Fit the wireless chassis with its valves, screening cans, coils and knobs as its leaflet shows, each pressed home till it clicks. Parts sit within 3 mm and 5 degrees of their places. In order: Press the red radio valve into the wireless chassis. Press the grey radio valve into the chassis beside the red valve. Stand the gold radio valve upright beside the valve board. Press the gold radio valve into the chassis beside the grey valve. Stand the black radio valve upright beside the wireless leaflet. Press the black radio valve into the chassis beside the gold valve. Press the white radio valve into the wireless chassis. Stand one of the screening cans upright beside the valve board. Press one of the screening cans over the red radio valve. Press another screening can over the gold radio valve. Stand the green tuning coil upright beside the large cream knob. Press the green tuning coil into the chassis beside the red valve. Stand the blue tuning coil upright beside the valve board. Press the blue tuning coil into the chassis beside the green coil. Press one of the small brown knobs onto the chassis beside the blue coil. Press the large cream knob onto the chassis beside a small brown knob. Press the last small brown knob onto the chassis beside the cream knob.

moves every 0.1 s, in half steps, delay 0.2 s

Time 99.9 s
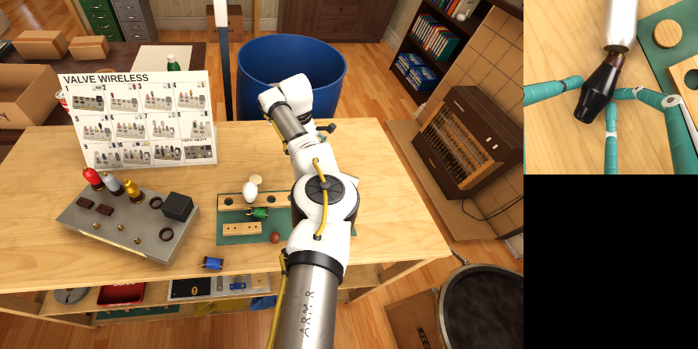C553 R553663382533594488427518434031t500454700i508505700m491506700e529584297

Rt500520496i478486488m520487489
Rt500522496i479485488m520486489
R497494493i480485489m519486490
R493494499i481485490
R488488503t500520497m518485490
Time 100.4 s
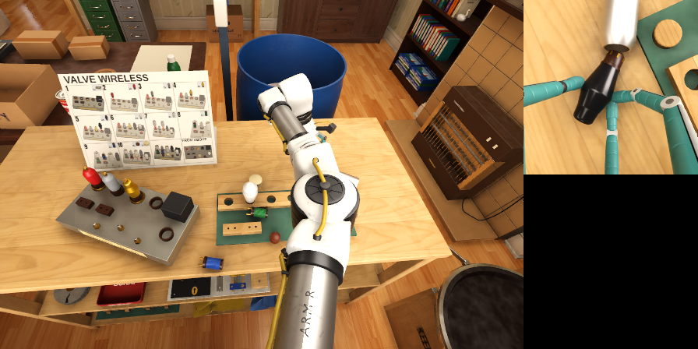C553 R553663382533594488427518434025t500455699i504504698m495505698e529584297

R483470501501502502500i482485490
R481452495503500503500
R470438487510500509500e566462482
R460436478516500512500
R445438474521500519500i482484490m517485491
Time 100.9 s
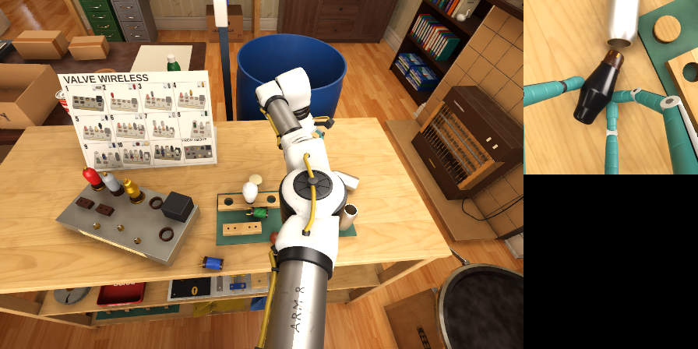C553 R550659384532594489427517434025t500455699i504504698m495505698e525583299

R421442469528500525500
R400442465536500532500
R379446459546500539500i483483490m517484491
R362452454551502547500
R350464452556500552500
